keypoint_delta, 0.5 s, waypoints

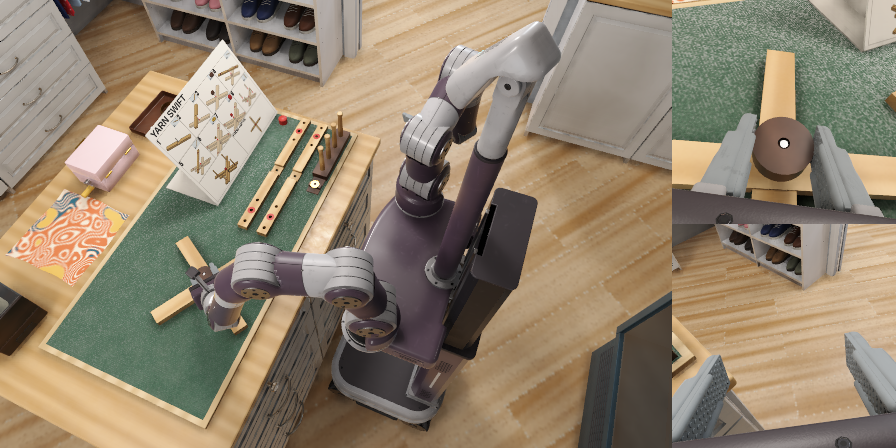R 225 1061 1031, -35 50 79, 90 -7 43, 94. L -393 1129 524, -45 53 71, 85 1 53, 44. Base. Camera 1214, -3 86 51, 100 3 0

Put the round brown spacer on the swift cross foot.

R500500500 L501512499491501495508501505 B500500500
